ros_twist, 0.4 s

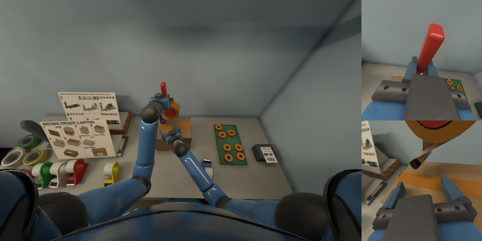R 567 89 214, 84 43 -33, 45 -89 -1, 94. L 629 88 448, 91 -16 -38, -12 -99 11, 26. Base. Head 0 52. Camera 107 0 904, 61 0 -79, 0 -100 0

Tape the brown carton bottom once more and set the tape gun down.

right_twist: {linear: {x: 0.001, y: -0.001, z: -0.036}, angular: {x: 0.00, y: -0.01, z: 0.00}}
right_gripper: {position: 0.094}
left_twist: {linear: {x: -0.006, y: -0.231, z: -0.009}, angular: {x: 0.36, y: -0.01, z: 0.16}}
left_gripper: {position: 0.000}
cmd_vel: {linear: {x: 0.000, y: 0.000}, angular: {z: 0.000}}
head: {pan: 0.00, tilt: 0.00}
